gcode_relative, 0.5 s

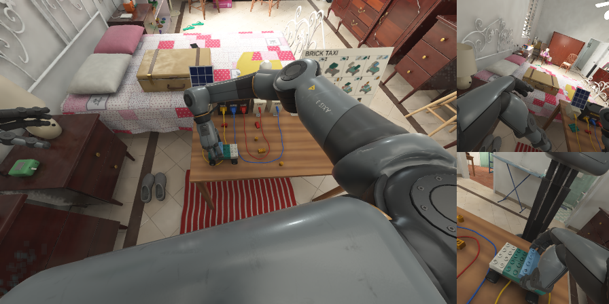R 460 -54 73, -4 -27 -96, -99 16 0, 57, tips 17 10 123, 27 83 124, 6 83 124, -14 43 56. L 466 390 325, 24 -77 -59, -95 -31 1, 96, tips 17 13 122, 29 -106 123, 6 -107 125, -18 -107 121. Camera 114 -15 638, 49 -11 -86, -22 -97 0

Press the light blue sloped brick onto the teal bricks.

T1 G91 G1 X0.0 Y-0.4 Z2.0 A0.0 B0.0 C0.0 S63.3
T1 M100 (thumb) -2.4 -40.0 8.0
T1 M100 (index) 1.2 21.7 2.2
T1 M100 (middle) 0.0 19.6 3.0
T2 G91 G1 X0.1 Y0.0 Z0.0
